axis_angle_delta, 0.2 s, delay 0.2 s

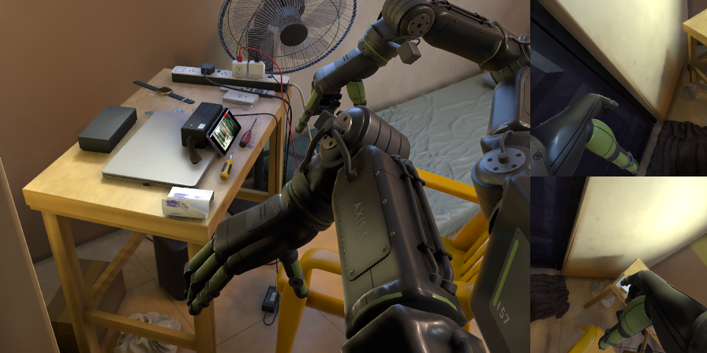R 282 -402 278, 0 0 -100, 100 0 0, 72, tips 15 -12 123, 15 105 124, 6 44 78, -10 39 71, -22 39 64. L 425 -18 275, 0 0 -100, -100 0 0, 96, tips 15 12 123, 21 -106 124, 4 -106 125, -13 -107 122, -28 -104 102. Camera 425 415 721, -3 -83 -56, -100 2 2

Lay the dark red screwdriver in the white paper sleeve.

right position: 1.0 -2.4 -1.0; gripper: 5.3; thumb: 0.0 1.4 0.1; index: 0.0 -1.4 0.1; middle: 0.0 -0.1 -0.3; ring: 0.0 0.1 -0.4; little: 0.1 -0.1 -0.4
left position: 0.0 0.0 0.0; rotation: -1.00 0.08 0.06 0.1
